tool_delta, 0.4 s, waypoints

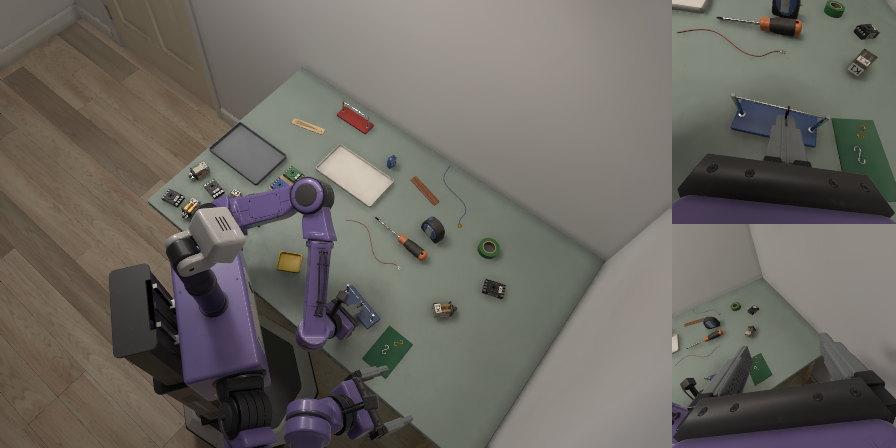R 118 1059 171, 77 56 32, 41 -5 -91, 94. L 69 1377 454, 57 65 50, 67 0 -75, 2. Base. Camera 1415, 1 89 46, 100 -1 0

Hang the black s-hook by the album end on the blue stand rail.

R500500500 L500500502500507500502 B500500500
